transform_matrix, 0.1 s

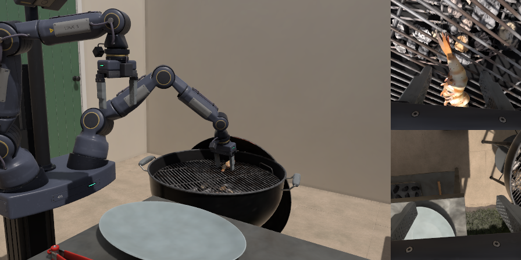R 443 -49 1121, 0 0 -100, 0 100 0, 110. L 475 582 763, 2 24 -97, -100 9 0, 66. Camera 1160 -756 1255, -52 82 -21, 84 54 2
right matrix: -1.000 0.001 -0.002 0.443 0.001 1.000 -0.002 -0.049 0.002 -0.002 -1.000 1.121; gripper: 0.110
left matrix: -0.088 -0.996 0.021 0.475 -0.967 0.090 0.237 0.582 -0.238 0.001 -0.971 0.763; gripper: 0.066

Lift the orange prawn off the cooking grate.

right matrix: -1.000 0.001 -0.001 0.443 0.001 1.000 -0.001 -0.048 0.001 -0.001 -1.000 1.120
left matrix: -0.088 -0.996 0.020 0.475 -0.967 0.090 0.236 0.581 -0.237 0.002 -0.971 0.763; gripper: 0.026
